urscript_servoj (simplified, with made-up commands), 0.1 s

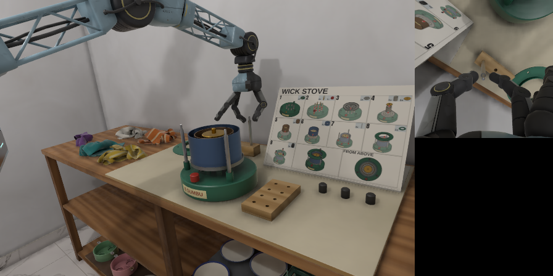R joints -9 67 2 43 -2 70 -130, 969 157 173, -1 0 -100, -77 64 0, 22, tips 0 -24 176, 30 124 157, 0 22 178, -30 125 157. Torso joints 597. Camera 294 -674 419, 47 83 -28, 85 -52 -12
servoj([-0.1575, 1.1758, 0.0381, 0.7493, -0.0383, 1.2240, -2.2606])
rq_move(218)
set_thumb([0.000, -0.024, 0.176])
set_index([0.030, 0.124, 0.157])
set_middle([0.000, 0.022, 0.178])
set_ring([-0.030, 0.125, 0.157])
set_torso([0.597])

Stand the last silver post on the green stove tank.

servoj([-0.1681, 1.1846, 0.0097, 0.7577, -0.0109, 1.2048, -2.2707])
rq_move(217)
set_thumb([0.000, -0.024, 0.175])
